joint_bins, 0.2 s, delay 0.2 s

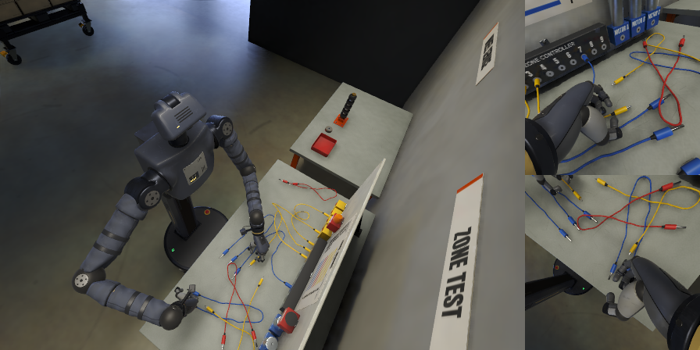R joints 16 72 -25 99 94 -88 15, 353 -379 142, -72 27 -64, 70 23 -68, 14, tips 17 27 106, 17 67 108, 7 44 74, -10 41 66, -22 39 59. L joints 24 13 -49 93 21 -57 44, 504 -60 40, -10 -39 -91, -97 24 0, 13, tips 17 -27 106, 17 -66 108, 7 -44 74, -10 -40 66, -21 -39 60. Torso joints 815. Base. Camera 626 -419 1311, -23 52 -82, 83 54 11

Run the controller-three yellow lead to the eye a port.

128 128 128 128 128 128 128 36 128 128 128 128 128 128 128 128 128 128 128 128 128 128 128 128 122 127 116 123 135 129 33 128 128 128 128 128 128 128 128 128 128 128 128 128 128 128 128 128 128 128
